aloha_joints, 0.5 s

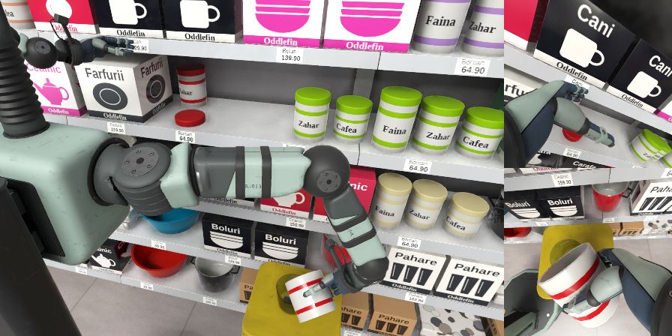R joints 111 69 -30 76 -38 -36 -9, 240 -512 791, -25 73 -63, 71 -30 -64, 81, tips 12 -9 103, 17 95 99, 3 93 104, -11 93 101. L joints 144 57 76 139 45 28 50, 454 67 1317, 41 -89 -18, -91 -41 -3, 81, tips 13 10 103, 18 -89 104, 3 -89 105, -11 -90 102. Torso joints 771. Camera -316 -512 1522, 80 24 -55, 29 -96 0
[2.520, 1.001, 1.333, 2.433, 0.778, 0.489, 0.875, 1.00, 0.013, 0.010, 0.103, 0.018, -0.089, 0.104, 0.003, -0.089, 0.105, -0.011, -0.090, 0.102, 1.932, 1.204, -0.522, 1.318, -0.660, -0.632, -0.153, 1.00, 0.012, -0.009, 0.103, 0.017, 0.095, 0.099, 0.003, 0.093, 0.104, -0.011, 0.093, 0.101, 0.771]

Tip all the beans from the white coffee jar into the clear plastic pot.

[2.520, 1.004, 1.333, 2.434, 0.777, 0.488, 0.873, 1.00, 0.013, 0.010, 0.103, 0.018, -0.089, 0.104, 0.003, -0.089, 0.105, -0.011, -0.090, 0.102, 1.941, 0.956, -0.622, 1.478, -0.544, -0.462, -0.137, 0.94, 0.010, 0.011, 0.105, 0.017, 0.087, 0.102, 0.005, 0.074, 0.105, -0.011, 0.083, 0.104, 0.771]
